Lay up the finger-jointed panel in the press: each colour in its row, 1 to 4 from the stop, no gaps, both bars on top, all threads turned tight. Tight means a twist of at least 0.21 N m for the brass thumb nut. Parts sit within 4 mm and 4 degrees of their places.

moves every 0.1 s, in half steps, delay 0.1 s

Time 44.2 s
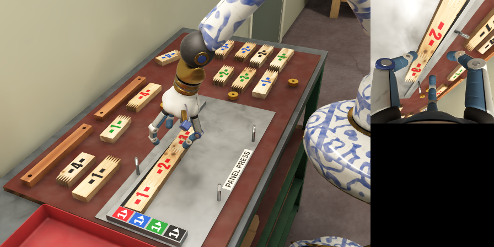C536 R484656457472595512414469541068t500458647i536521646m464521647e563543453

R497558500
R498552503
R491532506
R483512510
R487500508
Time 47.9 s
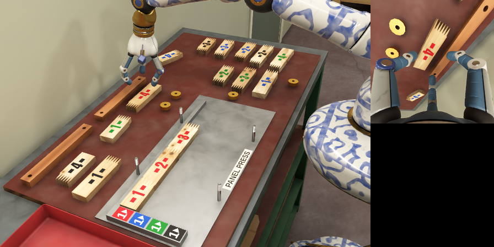C536 R461657534487599507413485546068t500458647i536521646m464521647e542582496

R490558507
R495546504500500500500
R500536500
R503532500
R511518495500500497500
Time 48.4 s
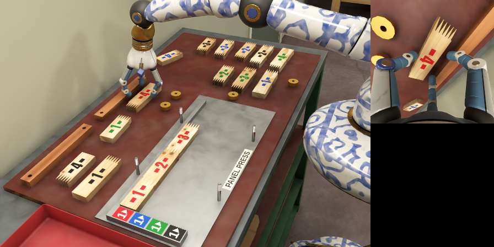C536 R460669535488599506412487546068t500458647i536521646m464521647e540593497

R516506492498500493500
R512500494
hold
hold
hold
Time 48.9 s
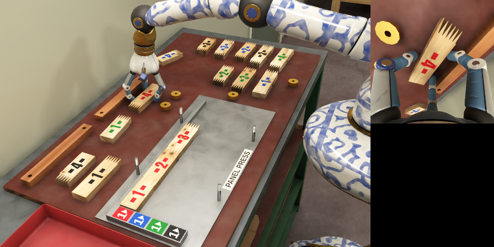C536 R462672534491599505412490546068t500458647i536521646m464521647e540592497

Rt500505500i496498500m504497500
hold
Rt500505500i496498500m504497500
Rt500506500i496497500m505497500
Rt500501500i496497500
Rt500502499i498499499m502499499
Rt500506498i494496498m506496498
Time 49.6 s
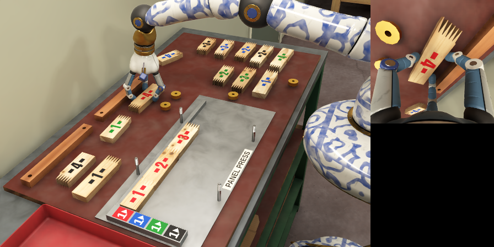C536 R462672534491599505412490546058t500463647i532519647m468519647e540592497

Rt500507498i494496498m507496498
R500484500t500507498
R500458500m506495498
R501432498
R501420498500500503500m504495499
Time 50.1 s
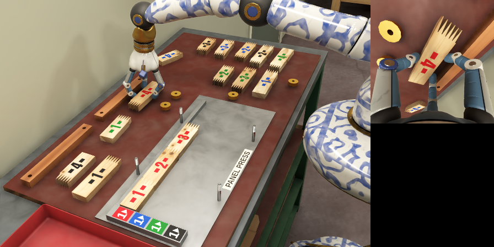C536 R462668534491599505412490546054t500464646i529518646m471518646e540590497

R501434498
R502464501
hold
hold
hold
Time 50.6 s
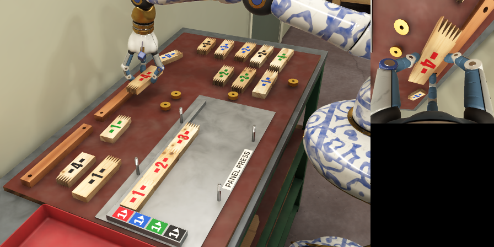C536 R462655534490599505412488546054t500464646i529518646m471518646e542584496

hold
hold
R500500500
hold
Ri497495499m504494498
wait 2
R532500484
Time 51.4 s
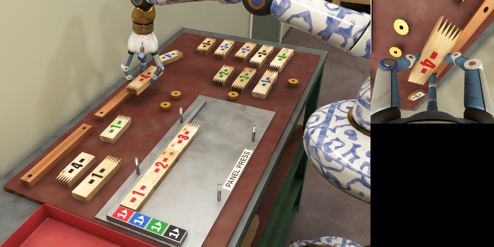C536 R462655534490599505412489546054t500463646i529517646m471517646e542584496

R565498469
R596492454498498499500
R611494447
R620498442498498496500
R622496438498498496500
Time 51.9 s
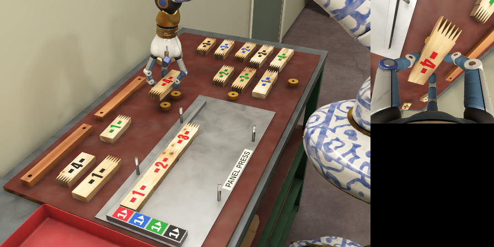C536 R482655524489599505412488546054t500463646i529517646m471517646e554560492

R622498438498498496500t500507499m503495499
R620500442498498496500
R597520452496498495500
R562548469
R529562484
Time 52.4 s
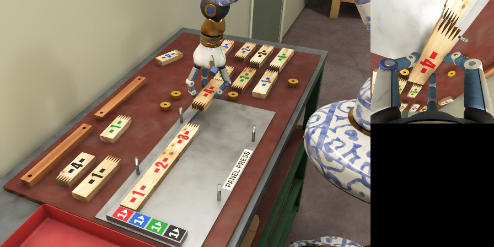C536 R511658510491599504411490545054t500463647i529517646m471517646e571541483

R509556494
R504546498
R500538500
R500524500
hold
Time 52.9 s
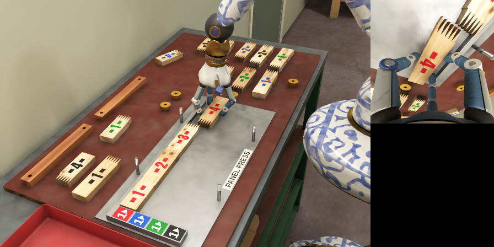C536 R513671508492600503411492545054t500463647i529517646m471517646e566545486

hold
Ri498496499m502494499
Rm502495499
R500500500502500501500t500503500i499498500m501498500
R500500500502500504500t500499500i500501500m500501500
R500496500506500509500t500499500i501501500m499501500
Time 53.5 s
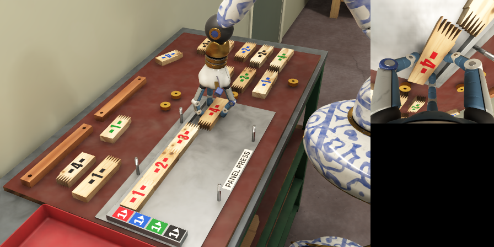C536 R513671508492600503411492545054t500463647i529517646m471517646e566546486

R503494500508500516500t500498500i502501500m498501500
R503492500510500517500
R503492500510502517500i502500500
R493494502508500516500
R484494508506500512500i502501500m498501500
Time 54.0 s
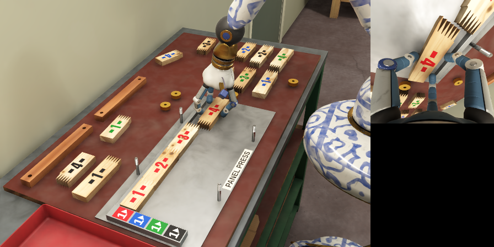C536 R513669509480597510413478544059t500460647i531519646m469519646e569542483

R479496512505500511500
R476496512505500511500
R482496507
hold
R497500500502500501500
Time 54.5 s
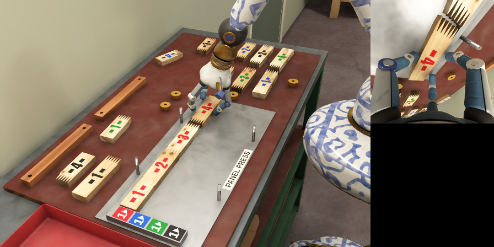C536 R508668511471595515415468542062t500460647i533519646m467520646e569542482

R500500500t500501499
Rt500502499
Rt500501499i501500500m499500500
R512498507492496497500t500499500i503501500m497501500
R528494516482490494500
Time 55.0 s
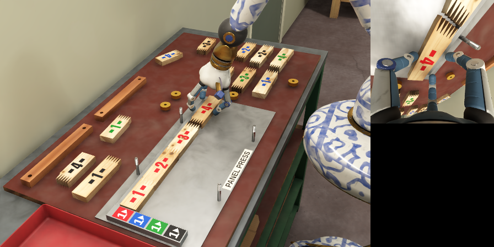C536 R508668511471594515416467542062t500460647i533519646m467520646e568542482

R545490526473486493500t500498500
R553488529469482492500t500499500
R550488527470482493500
R541492522474484495500
R527506515482490497500
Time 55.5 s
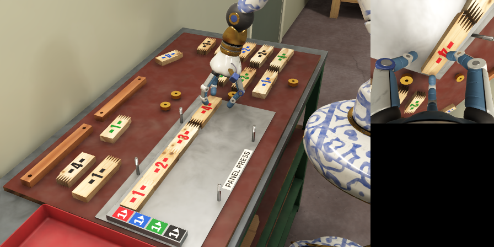C536 R519666516476597492409481537067t500458646i536520646m464520646e582543502

R512524507491496498500
R500528497498500503500
R493520485501500508500
R491510481503502512500
R491508481503502512500
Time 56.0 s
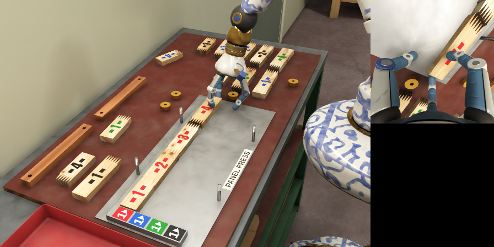C536 R521670516476596483408482534066t500459646i536520646m464520646e585547509

R493510482503486510500t500498501
R493510482501462506500
R493510482499448504500t500495502
R495510484499448504500t500494502m502501500
R495510486500462503500t500493503i501501501
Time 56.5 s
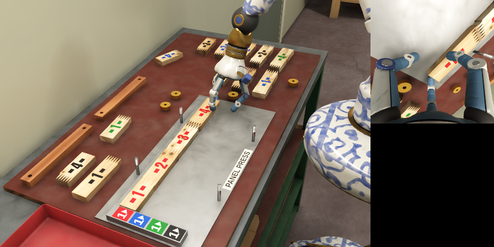C536 R521670512475595479404477514066t500462645i536520646m460518646e587549512

Rt500492503
Rt500491502m505503501
Rt500491502m507504501
R497512498498498503500t500490502m508505501
R497510500497506500500t500490502m509506501
R496506505496516495500t500489502
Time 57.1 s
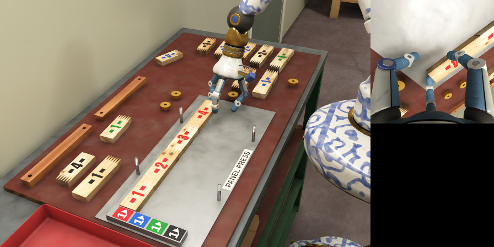C536 R520670511478595476403477499068t500461646i537521647m458516646e586550514

R496502509497524490500t500488502m509507501
R497498510497526490500t500489501m508508500
R498470509498520493500m506508500
R501434506m503505499
R525424523504506495500t500506499m499501500
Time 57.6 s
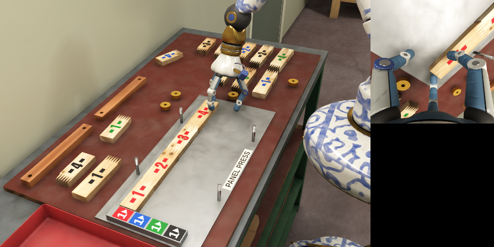C536 R520669513481595477403484517072t500451648i537521647m468523647e585548510

R555442553508512489500t500508499m495496500
R582470578512520484500m494495500
R594492589514522481500
R599504592516522482500
R597506594516524482500
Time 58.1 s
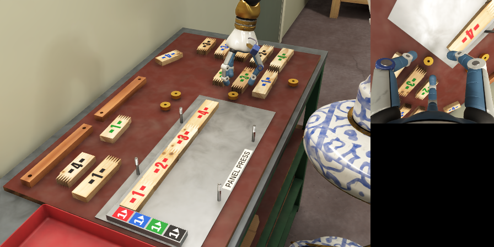C536 R535656528488598487405492530069t500457647i537521647m464521647e593540503

R591506586516522482500
R577506574516520485500
R550504547512512491500
R522502521
hold
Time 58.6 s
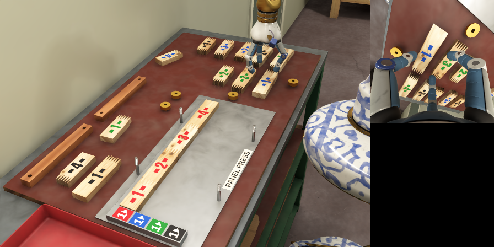C536 R556657547499600500411499545069t500457647i537521647m464521647e596539503

R500500500501500498500
R500500500
R500522500
R499550502
R499558502
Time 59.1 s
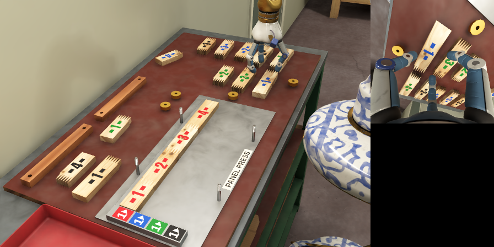C536 R557659548500600501411499545069t500457647i537521647m464521647e595540504

R502550501
R503540500
R500534500e493518522
R498522499
R500510500
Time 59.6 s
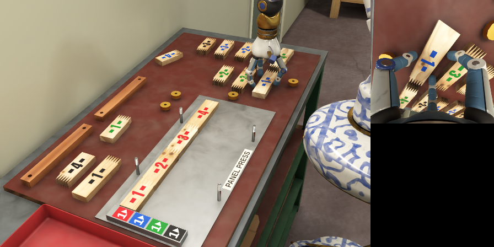C536 R557670548500600501411500545069t500457647i537521647m464521647e592545510

hold
hold
Rt500504500i496498500m503498500
Rt500505500i495497500m504497500
Rt500506500m504497500
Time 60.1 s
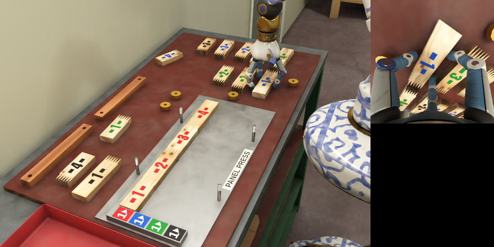C536 R557673548500600501411499545065t500459647i535520647m465520647e591546511

Rt500506500i495497500m505497500
Rt500502500i499499500m502499500
Rt500504499i495497499m505497499
Rt500506498i492495498m507495498
hold
R500490500t500508498m507495498
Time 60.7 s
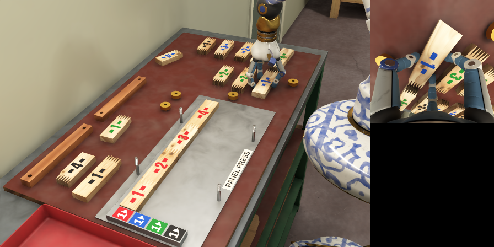C536 R557673548500600501411499545055t500464647i529518647m470518647e591546511

R500464500
R500438500t500507498i496495498
R500420500m505495498
R500424500
R500454500
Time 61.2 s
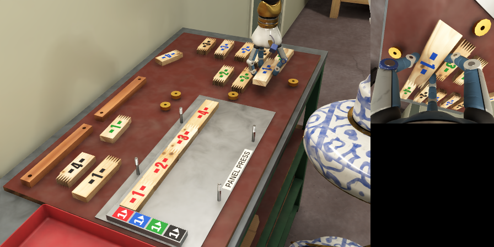C536 R557659548500600501411499545053t500464647i529517646m471518646e595541506

R500486500498498499500m504494499
hold
R500500500
R492498487
R469500450
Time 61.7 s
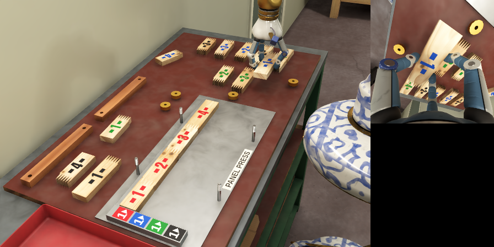C536 R557656548500600500411500545053t500463647i528517646m471517646e597539503

R448500412
R434498390i497495499m503494499
R432498386
R431498385
R432498383
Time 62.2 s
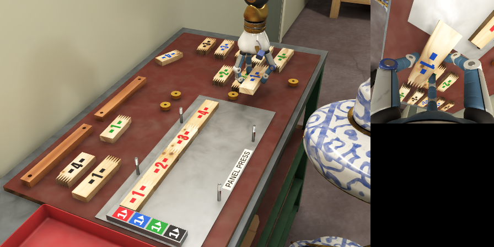C536 R542656524500600501411500545054t500463647i528517646m470517647e591535494

R432498383
R431498385i498494499
R431498385
R431498385
R434498384e458514476
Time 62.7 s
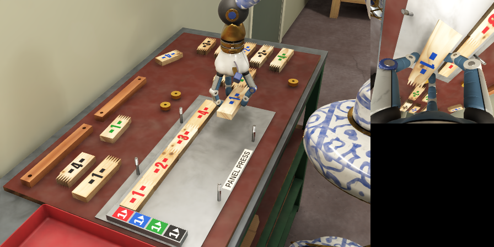C536 R524655494500600501411500545054t500463647i529516646m470517647e582535483

R431500385
R431498385
R431498385
R434498384
R432500386
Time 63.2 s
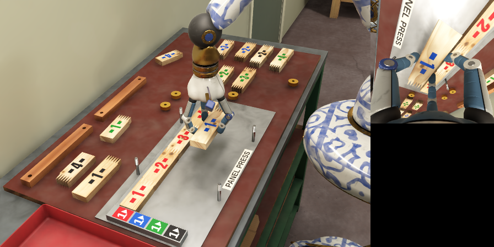C536 R507655466500600501411500545054t500463647i529516646m470517647e569540475

R431500385497500500500
R431498385
R431498385
R439508393
R457536424
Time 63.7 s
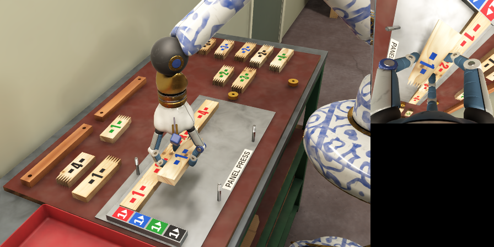C536 R488655433501600500411501545054t500463647i529516646m470517647e554551462

R475560459
R491562486
R498552499
R500542503
R500534503
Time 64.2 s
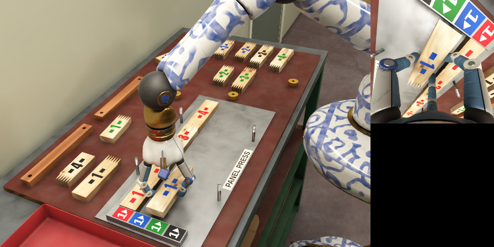C536 R483668425501600500411501545054t500463647i529516646m470517647e545562455

R499518502
R500504500
hold
hold
R500500500502500504500t500505499i498497499m502497499
R500498500504500508500t500501500i500499500m501499500
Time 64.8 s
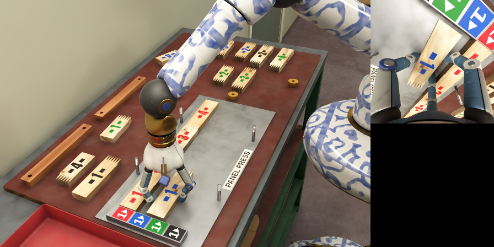C536 R483672425500600500410500545054t500463647i529516646m471516646e544564454

R503494500508500516500t500499500i501500500m499500500e519476487
R504490498512500524500t500499500i502501500m498501500
R505488496514500528500t500498500i502501500m498501500
R502490497513500527500i502501500m498501500
R493492500510500520500
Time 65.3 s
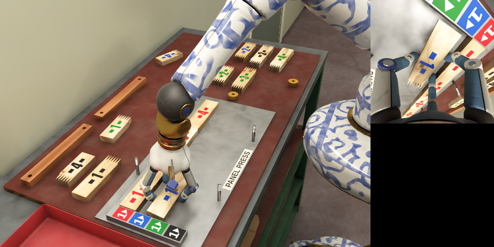C536 R483670425485598508412483544058t500460647i531517646m469518647e549558449

R479494502508500513500i502501500m498501500
R472496504505500511500
R473496503505500511500
R483496503
hold
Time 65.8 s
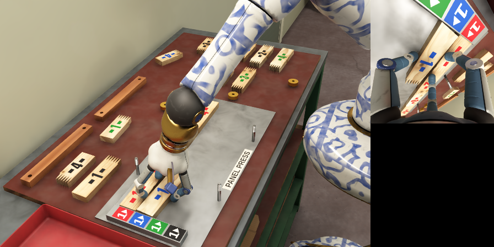C536 R478669426473595513415469543061t500459647i532518646m467518647e552556443

hold
Rt500501500
Rt500498500i503502500m497502500
R506498499t500497500
R512490497i503502500
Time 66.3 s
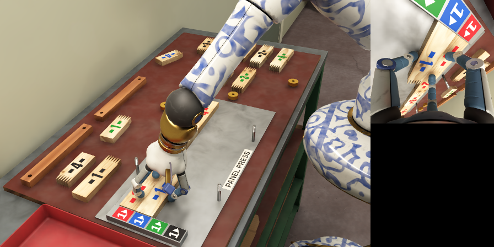C536 R477668426471595514415467542065t500458647i534519646m466519647e552556442

R511460498t500500499
R508432509t500501500
R518434546
R534454585500500497500t500501500
R547478612498500496500
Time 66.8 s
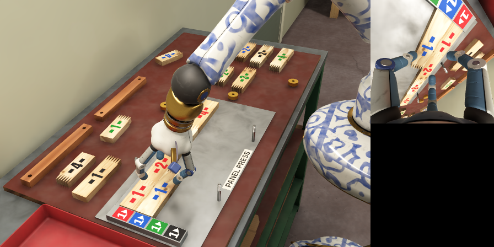C536 R481657431471594514415467542068t500458647i536521646m464520646e558549446

R552494622499500494500
R552502625499502494500
R550502624
R550502624498500496500
R552502625
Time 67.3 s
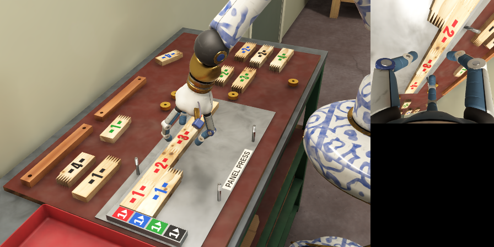C536 R495655463473596513415470543067t500458646i536521646m464520646e568539461

R552502625499500494500
R552500625
R550500624e534494565
R550500624500500497500e533498566
R552502625499500494500
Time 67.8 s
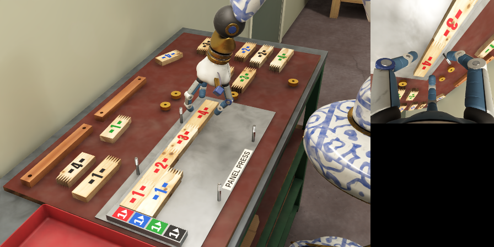C536 R508656495476596512414473543067t500458646i536521646m464520646e577536477

R552502625
R552502625498502496500
R552500625
R549502625500500497500
R550502624501500496500
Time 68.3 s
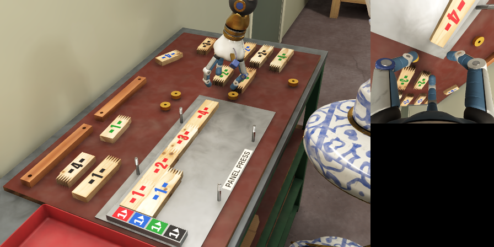C536 R521656524479597510413476544067t500458646i536521646m464520646e586537494

R550502624
R552500625500500497500
R552500625500500497500
R552502625500500497500
R550502624500500497500e528544563
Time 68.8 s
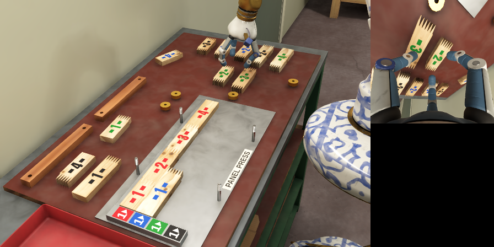C536 R536657560482598509412480544067t500458646i536521646m464520646e594544510

R550502624500502497500e527550562
R550502624501502496500
R552502622501500496500
R548502620500500497500
R544502609
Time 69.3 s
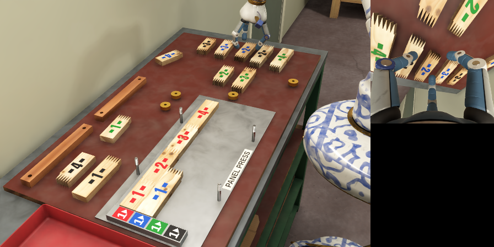C536 R550657592485599507412484544067t500458646i536521646m464520646e599558526

R528500567501500498500
R509500524
R499498502
hold
hold
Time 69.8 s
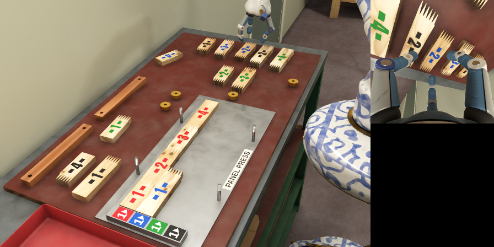C536 R554657604486599507411484544067t500458646i536521646m464520646e600568533

hold
R500498500
R499498502
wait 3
R477510511
R456522522
